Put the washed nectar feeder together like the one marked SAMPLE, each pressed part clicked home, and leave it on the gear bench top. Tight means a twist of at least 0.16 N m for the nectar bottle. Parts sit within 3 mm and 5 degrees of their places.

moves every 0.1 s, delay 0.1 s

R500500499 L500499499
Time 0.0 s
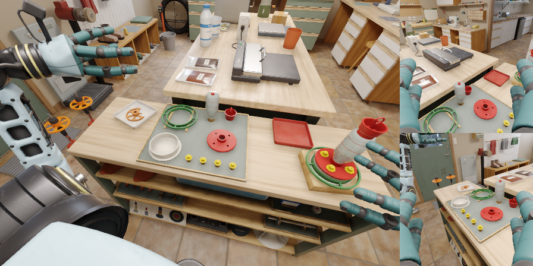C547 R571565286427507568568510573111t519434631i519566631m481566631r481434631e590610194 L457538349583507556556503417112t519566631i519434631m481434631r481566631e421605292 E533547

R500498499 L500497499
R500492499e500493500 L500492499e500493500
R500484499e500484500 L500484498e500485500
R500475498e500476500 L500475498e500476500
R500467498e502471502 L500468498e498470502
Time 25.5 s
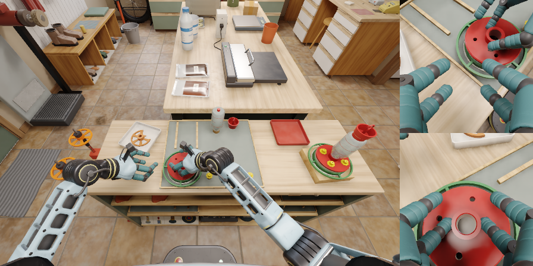C553 R483653332438569538552500585053t519465631i519535631m481524632r481475632e564617252 L455643324552571548567501426036t519526631i519474631m481474631r481526632e410609224 E500553

R502498500e498501498
R502494499
R501493499
hold
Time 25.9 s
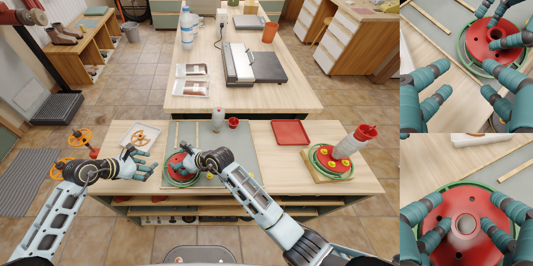C553 R483652331439570537552500585053t519465631i519535631m481524632r481475633e564617251 L455643324552571547567500426036t519526631i519474631m481474631r481526632e410609223 E500553

L501499499500500500500
hold
hold
hold
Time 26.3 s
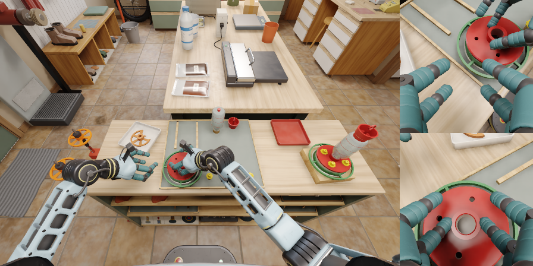C553 R483651331439570537552500585053t519465631i519535631m481524633r481475633e564617251 L455643324553571547567500426036t519526631i519474631m481474631r481526632e410609223 E500553

R501499499
R501501499
R501503499
R501503499
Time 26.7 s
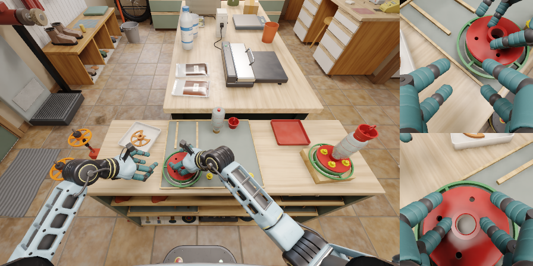C553 R483651331439570537552500585053t519465631i519535631m481524633r481475633e564617250 L455643324553571547567500426036t519526631i519474631m481474631r481526632e410609223 E500553

hold
hold
hold
Rm500513500r500489500
Rm500515500r500485500
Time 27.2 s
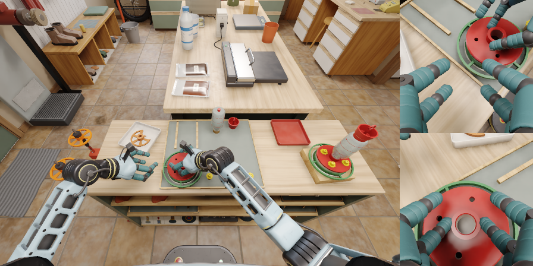C553 R483652331439570537552500585053t519465631i519535631m481524633r481475633e564617250 L455643324553571547567500426036t519526631i519474631m481474631r481526632e410609223 E500553

Rm500515500r500484500
R501500499m500508499r500492499
Rm500500499r500501499 L501499499
Rm500497499r500505499
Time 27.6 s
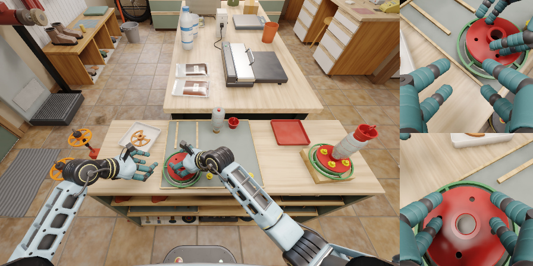C553 R483652331439570537552500585053t519465631i519535631m481538632r481460633e564617251 L455643324553571547567500426036t519526631i519474631m481474631r481526632e410609223 E500553

Rr500505499
Rm500498499
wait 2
R504490499t500505500i500495501m500495500r500505500 L503491499
R510483498500501500500i500495500 L508484499500501500500
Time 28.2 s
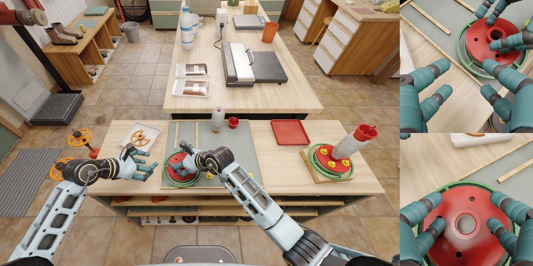C553 R483652331439570537552500585053t519465631i519535631m481535631r481466631e564617251 L455643324553571547567500426036t519526631i519474631m481474631r481526632e410609223 E500553

R526481496500502500500t500505500i500495500m500495500r500505500 L523484498500504500500
R543486493500503499500t500505500i500495500m500495500r500506500e528500485 L540490498500506500500
R558493492500504499500t500501500i500498500m500498500r500503500e537499478 L555499498500509500500
R567498491500505499500t500509498i500486497m500486497r500515496e542496474 L563504498500510500500
